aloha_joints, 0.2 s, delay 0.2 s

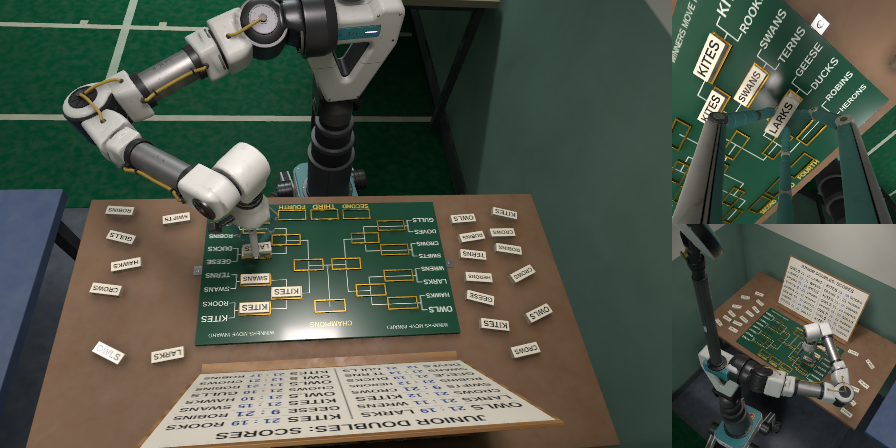R joints 62 72 -52 119 -97 100 47, 428 -299 855, 1 0 -100, -100 6 -1, 25, tips 0 -21 200, 14 11 199, -14 11 199. Torso joints 271. Base. Camera 887 -286 1743, -47 18 -87, 23 97 8
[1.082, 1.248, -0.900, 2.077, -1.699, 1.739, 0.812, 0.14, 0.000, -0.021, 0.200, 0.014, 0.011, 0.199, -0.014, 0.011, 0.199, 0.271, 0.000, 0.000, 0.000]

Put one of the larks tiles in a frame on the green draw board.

[1.235, 0.903, -1.034, 1.983, -1.771, 1.829, 1.075, 0.06, 0.000, -0.013, 0.197, 0.011, 0.004, 0.197, -0.012, 0.004, 0.197, 0.271, 0.000, 0.000, 0.000]
